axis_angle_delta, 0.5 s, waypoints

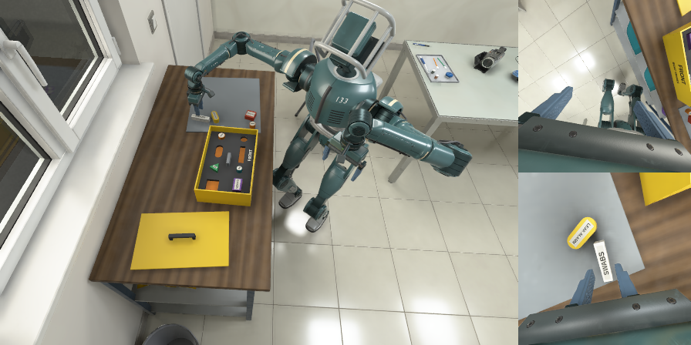R 385 -531 80, 0 0 -100, 84 54 0, 37. L 348 231 323, 0 0 -100, 0 -100 0, 110. Base. Camera 976 427 1107, -43 -38 -82, -71 71 4

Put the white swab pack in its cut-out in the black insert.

right position: 0.0 -0.1 -4.3; rotation: -0.03 0.86 -0.52 0.5
left position: 0.0 0.0 0.0
base: 0.0 0.0 0.0
